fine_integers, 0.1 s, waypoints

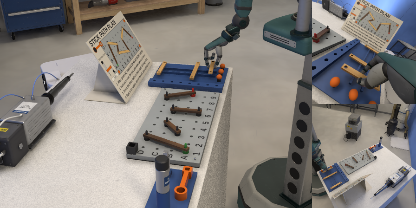R 238 392 956, -17 19 -97, 73 69 0, 5, tips 15 32 124, 16 60 126, 6 44 67. Base. Camera -1162 1550 1774, 75 -45 -49, -54 -84 -4
23773,39182,95619,-11479,-26658,-1544,484,1505,3217,12447,1594,6015,12588,628,4388,6664,0,0,0

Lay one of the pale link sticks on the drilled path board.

22785,40763,97347,-11584,-26592,-1548,0,1601,4315,12151,1744,4952,12267,627,4389,6413,1,0,12
